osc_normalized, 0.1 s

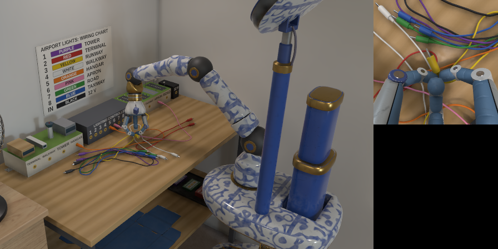R 562 96 45, -24 26 -94, 95 25 -17, 10, tips 0 -4 131, 12 8 132, 18 -10 95. Base. Camera -513 1339 960, 49 -74 -46, -82 -57 4

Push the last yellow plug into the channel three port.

[-0.005, 0.023, 0.005, 0.005, 0.001, -0.244, 1.00, 0.000, 0.000, 0.000, 0.000, 0.000, 0.000, 0.000, 0.000, 0.000, 0.000, 0.000, 0.000]
